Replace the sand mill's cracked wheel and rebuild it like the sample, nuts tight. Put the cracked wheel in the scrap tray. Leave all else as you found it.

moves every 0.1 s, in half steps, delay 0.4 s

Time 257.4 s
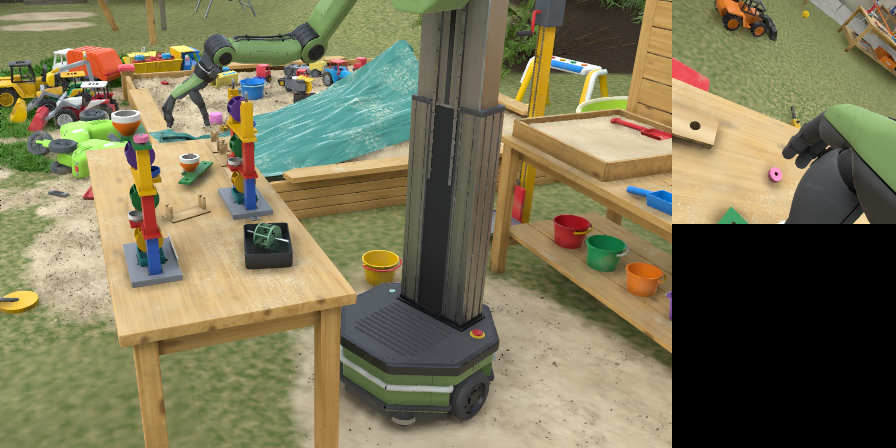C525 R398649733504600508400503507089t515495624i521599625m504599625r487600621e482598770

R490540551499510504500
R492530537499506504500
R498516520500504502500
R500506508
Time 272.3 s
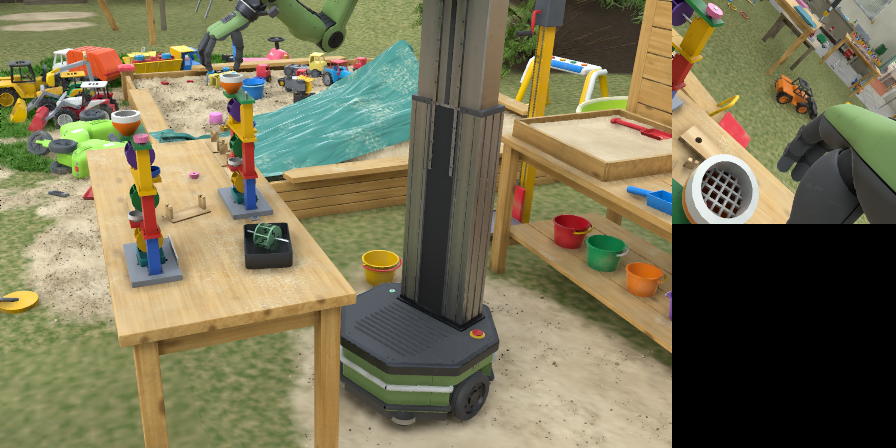C525 R424603715485598514410492457051t515514625i521581625m504579626r488581622e494589771

R430566561498526498500t500502500i500498500m500499500
R437574559493530494500t500499500i500501500m500501500
R444580554489534494500i500502500
R453582552487536493500m500501500
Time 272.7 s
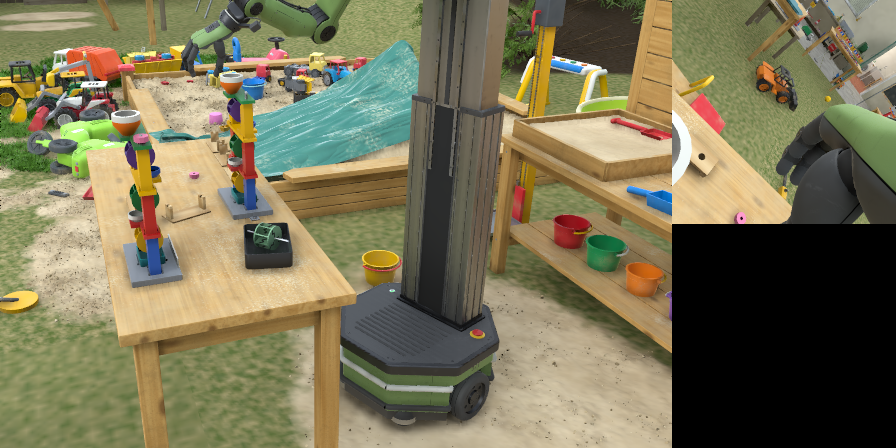C525 R410612727483596521407491465044t515518624i521577625m504577625r488578622e489585779

R461588551485536493500t500499500
R467590550485534495500
R478592547485530495500
R489590543484526497500
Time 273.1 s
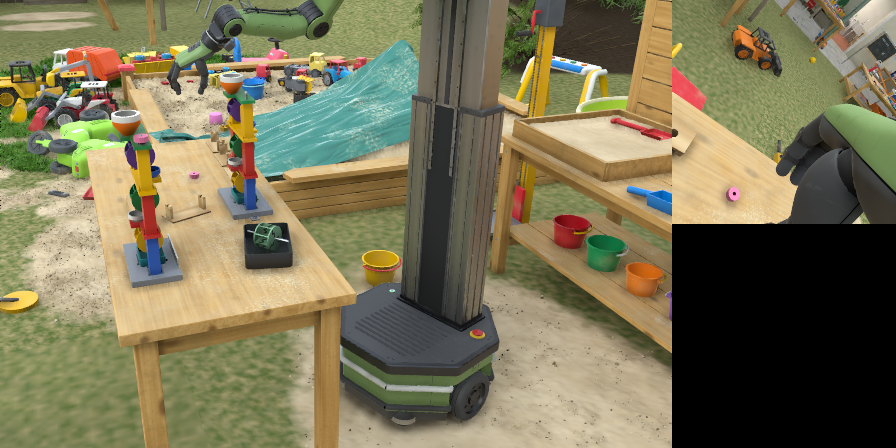C525 R398629738492598518401495488045t515517624i521577625m504577625r488578622e485583779

R500584539486520497500
R505574534488516500500
R507558526490510500500
R506544520494508501500
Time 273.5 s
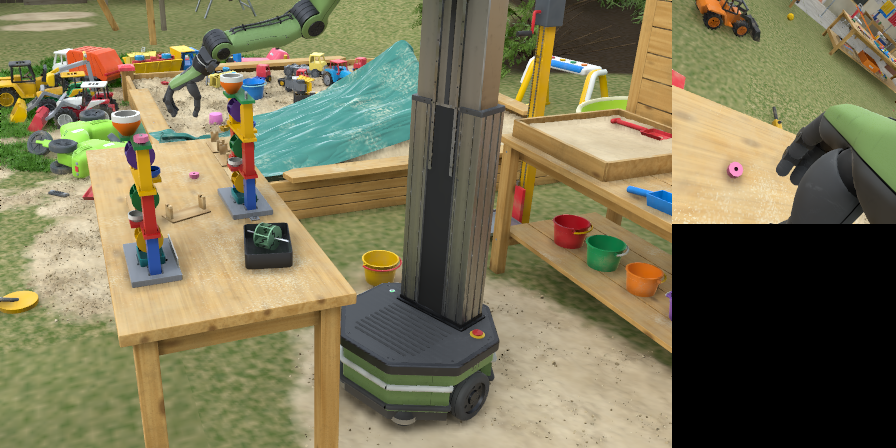C525 R393648748499600508401499510045t515517624i521577625m504577625r488578622e482582775

R504524511
hold
R502500500500500500500
hold
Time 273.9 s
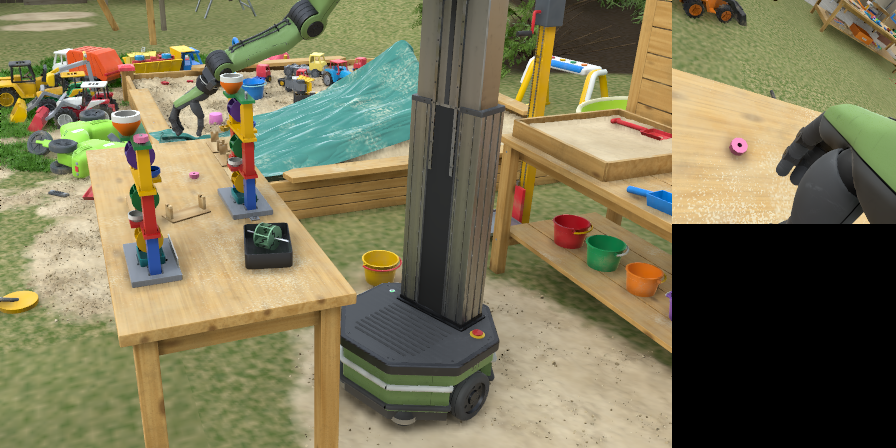C525 R394661753500600500402500519045t515517624i521577625m504577625r488578622e482582772

hold
R500506500e502510502
R500522500e502524502
R500540500e500538500
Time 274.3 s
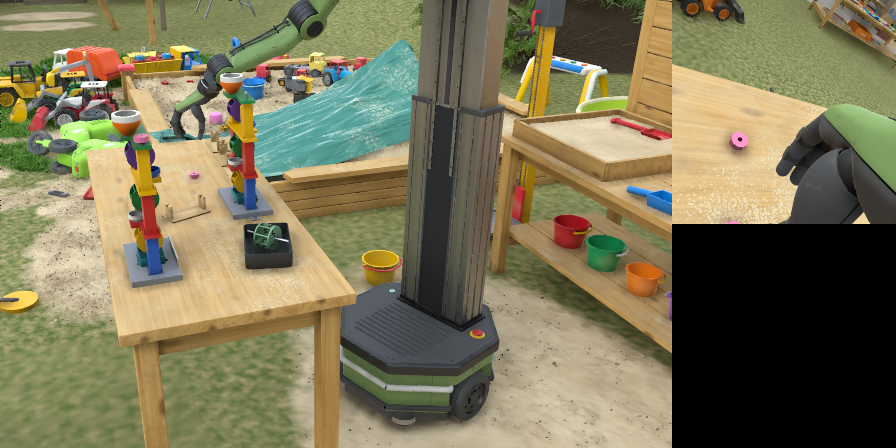C525 R395662754500600500402500520045t515517624i521577625m504577625r488578622e482582772

R500550500e497544495
R500556498e496544491
R500552498e497544493
R500548498e500544498
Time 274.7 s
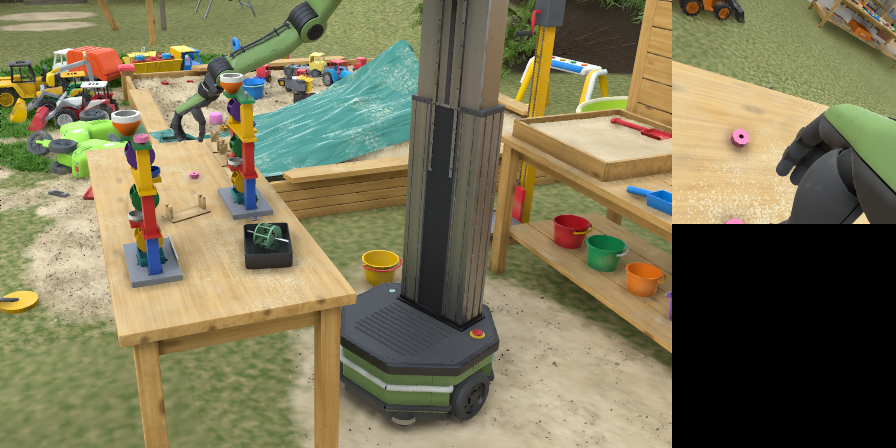C525 R395665754500600500402500520045t515517624i521577625m504577625r488578622e482584772

R500542500e502546502
R500544500e502546502
R500544500e502546502
R500536500e505546507
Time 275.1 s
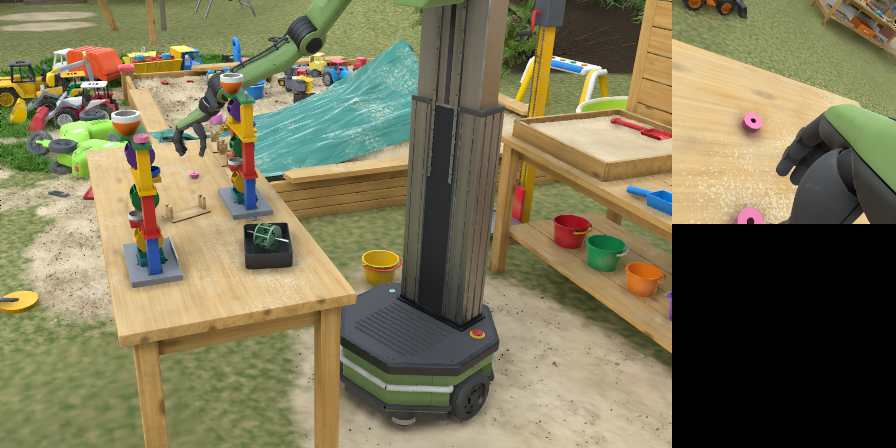C525 R395678754501600500402501519045t515517624i521577625m504577625r488578622e481596771

R500520500e504534509
hold
hold
hold
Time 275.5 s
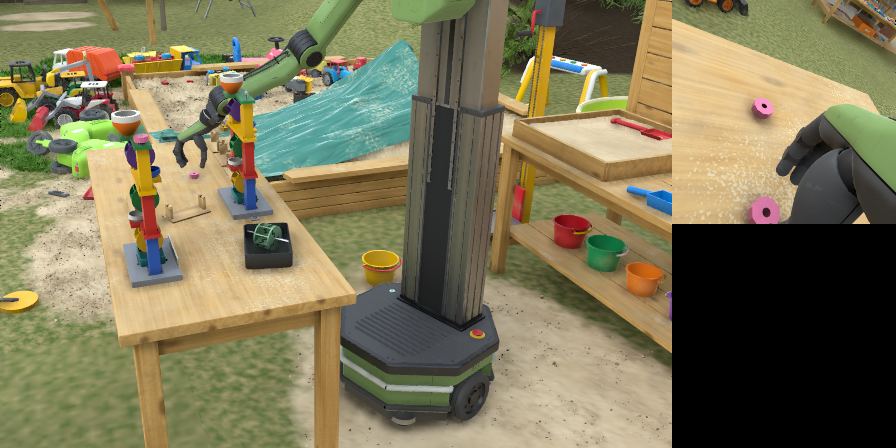C525 R395686754501600500402501520045t515517624i521577625m504577625r488578622e481605772

hold
hold
R500512500500496500500
R500524500500494502500
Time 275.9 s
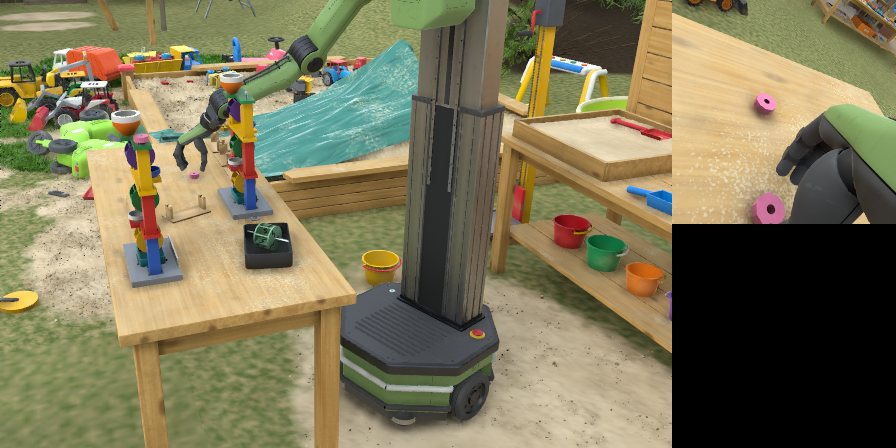C525 R395687754500600500402500520045t515517624i521577625m504577625r488578622e482607773

R500530500500492502500
R500526500500494500500
R500514500
hold
hold
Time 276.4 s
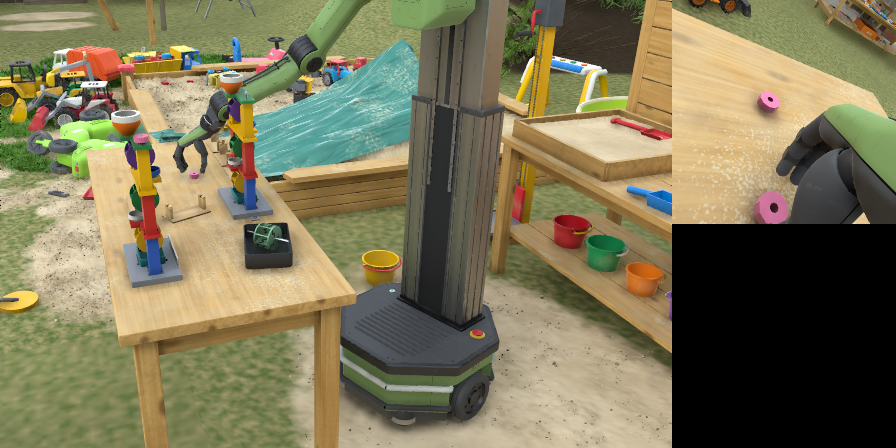C525 R395690754500600500401500517045t515517624i521577625m504577625r488578622e481607770

hold
hold
Rt500509500i500492500m500492500r500491500
Rt500512500i500488500m500488500r500488500
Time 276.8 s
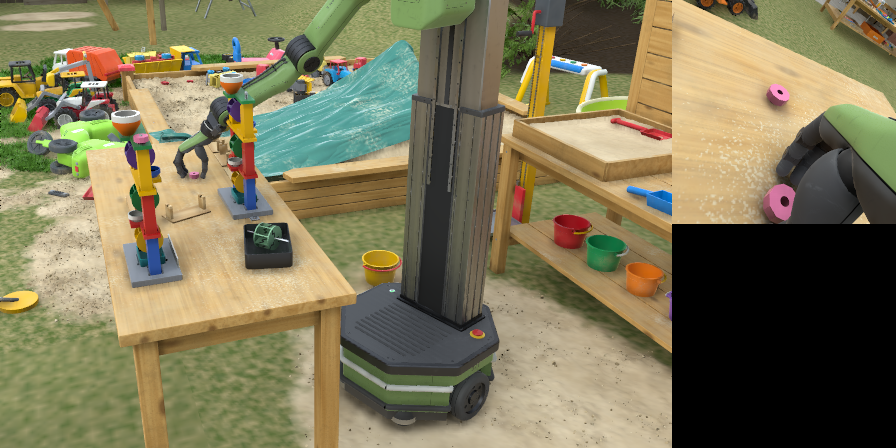C525 R395693754500600500401500515045t515517624i521577625m504577625r488578622e479606768

R500500500t500512500i500488500m500488500r500487500
Rt500505500i500495500m500495500r500494500
Rt500504498i500498499m500499499r500495500
Rt501510497i500496499m500499499
Rt501514496i500494498m500497498
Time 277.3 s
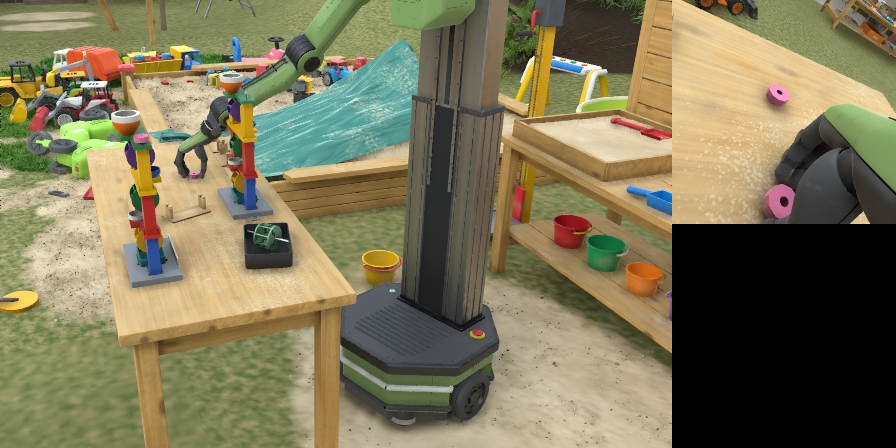C525 R395693754500600500401500515031t515524625i521570625m504570625r488571622e479606768

Rt501512497i500493498
Ri499492498m500495499r500499500
Rt501511497
hold
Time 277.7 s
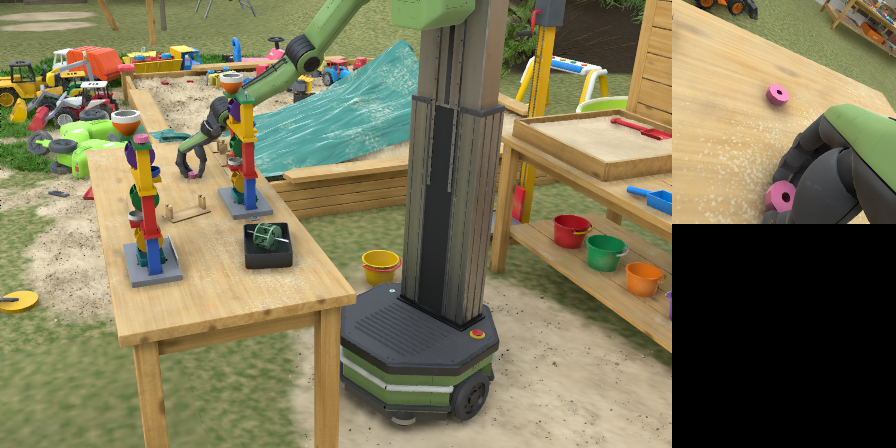C525 R395693754500600500401500515022t515529624i521566625m504567625r488562622e479606768

Rt501512497i500492498m501495498
hold
R500496500
R500484500e500484500
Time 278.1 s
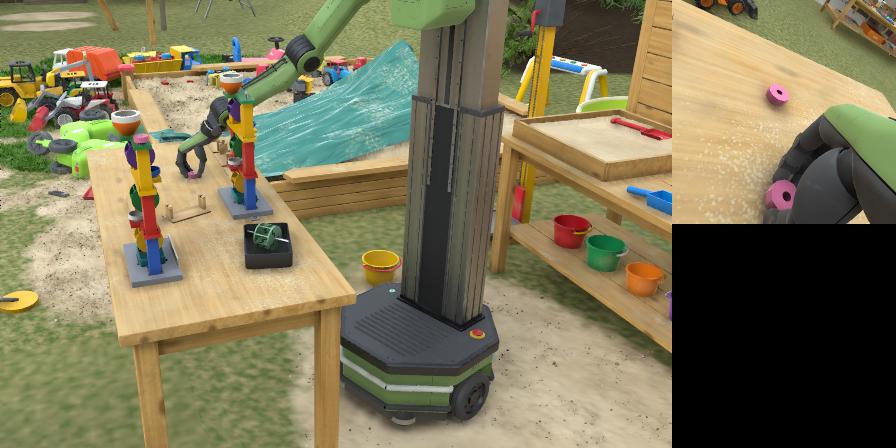C525 R395693754500600500401500515021t515529624i521565625m503566625r488561622e479606768

R500466500e500466500
R500450500e503456505
R502446500e506458509
R502448502e506458509
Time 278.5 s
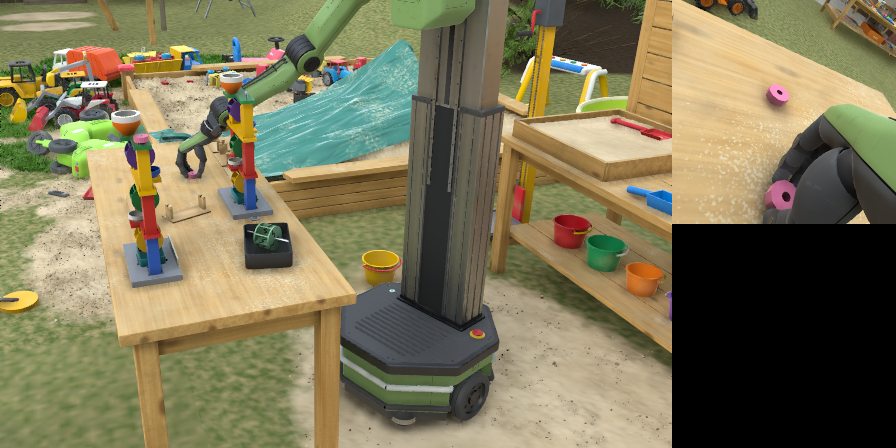C525 R395692754500600500401500515021t515529624i521565625m504566625r488561622e480605769

R500454500e502456502
R500456500e500456500
R500460498e497454495
R500470500e492454488
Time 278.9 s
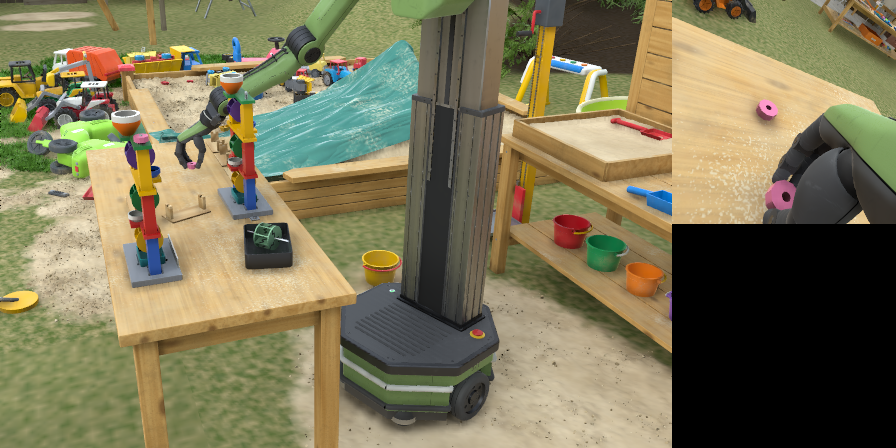C525 R395682754500600500401500515021t515529624i521565625m504566625r488561622e480596770

Re494474491
hold
hold
hold
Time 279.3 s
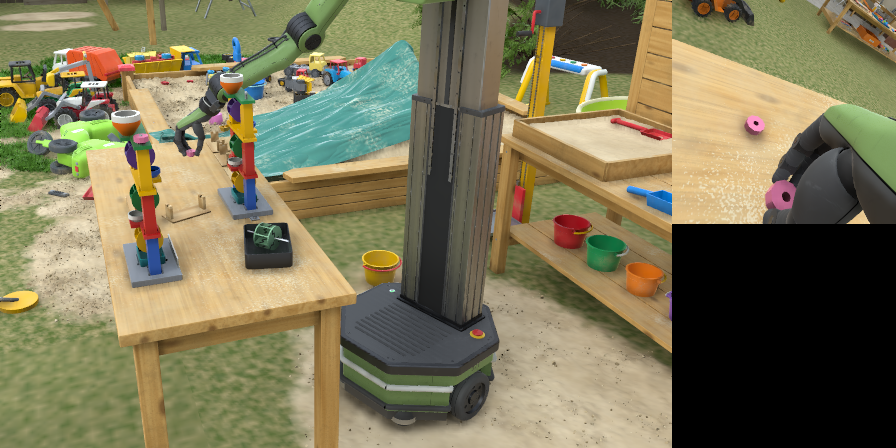C525 R395673754500600500401500515021t515529624i521565625m504566625r488561622e480587769

hold
R496486491502496500500
R488472477504494499500
R481456463507492497500
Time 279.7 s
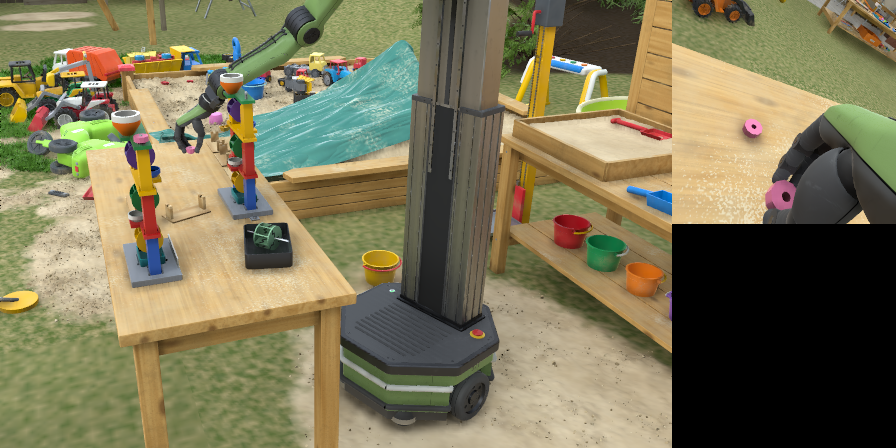C525 R394673754500600500401500515021t515529624i521565625m504566625r488561622e479586768

R475442452507490497500
R475430442507488497500
R478422436507488497500
R484418429505488497500
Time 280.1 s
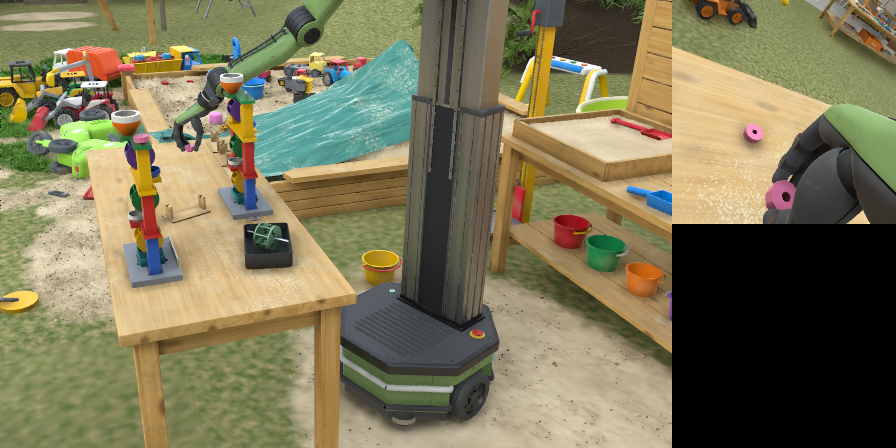C525 R394670752500600501401500513021t515529624i521565625m504566625r488561622e479586768

R488418426502488498500
R496422428500488500500
R502428431500488500500
R511432427500484502500
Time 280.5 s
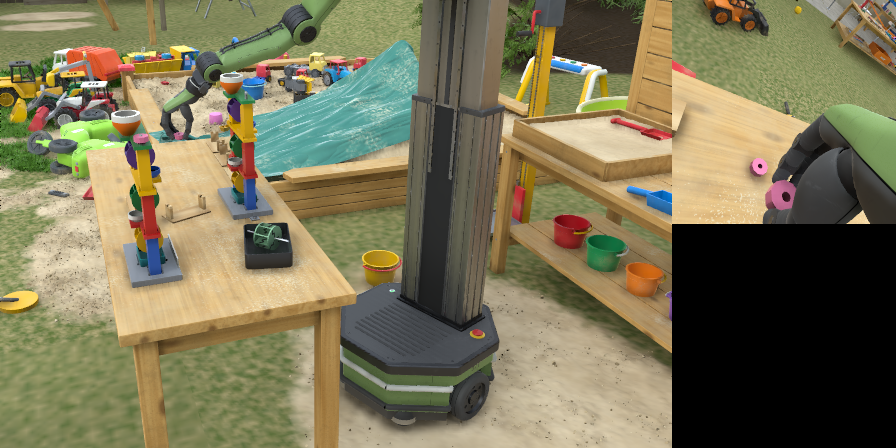C525 R388654739502600507400501504021t515529624i521565625m504566625r488561622e476584764

R520432422497480504500
R529434418499476504500
R536434415499474504500
R544436415497474505500
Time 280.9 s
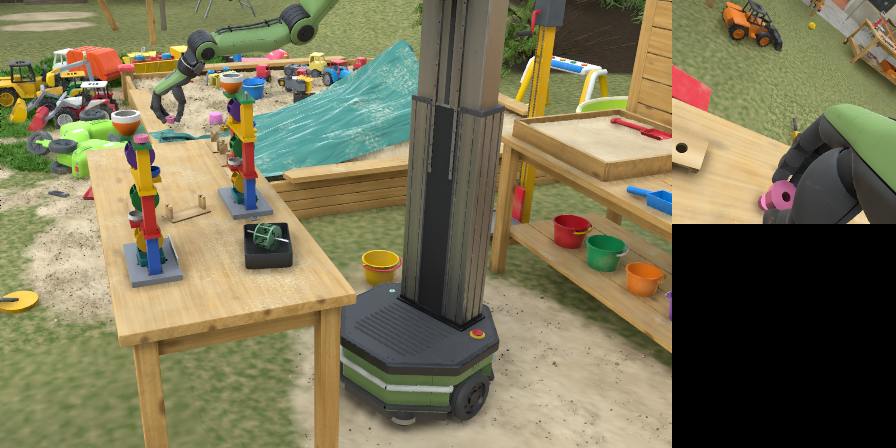C525 R387638725501600508400502495021t515529624i521565625m504566625r488561622e476584759

R552440417495474505500
R561444421495474505500
R566448426493476505500
R575452432491480502500
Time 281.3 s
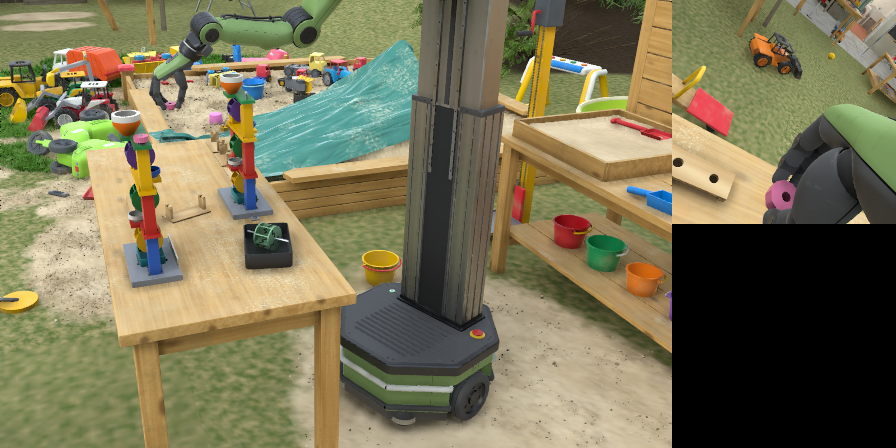C525 R394625708497600507402498478021t515529624i521565625m504566625r488561622e479586754

R584458439492480498500
R589468455495482497500
R591478472495484497500
R592488490499486496500
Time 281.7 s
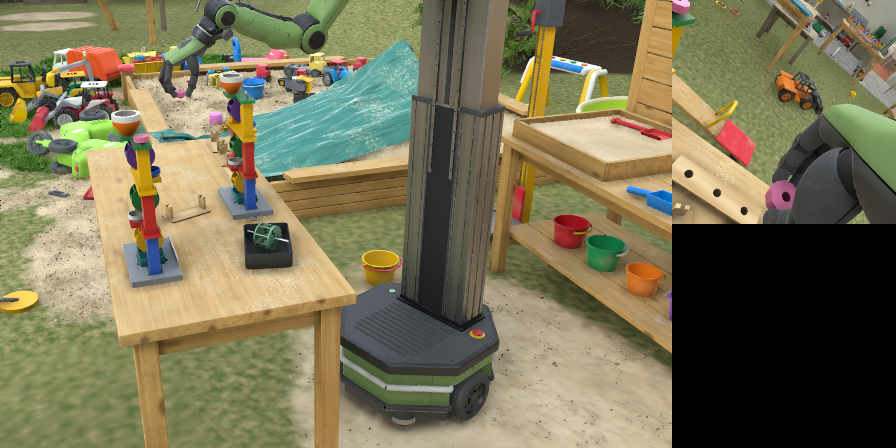C525 R404614694492600502407493463021t515529624i521565625m504566625r488561622e483588749

R589494502502486492500
R582500509504488493500
R571504510504488493500
R559506512506490493500
